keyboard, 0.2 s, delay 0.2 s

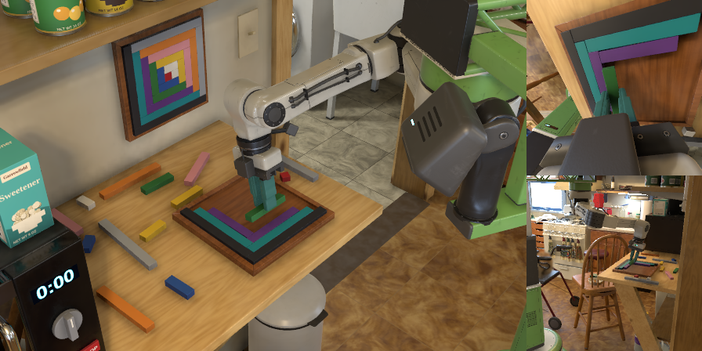R 3 866 1070, 15 98 -15, -70 21 68, 19. Base. Camera 1921, 0 60 80, 100 0 0

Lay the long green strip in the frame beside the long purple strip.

> f12 s3 x19
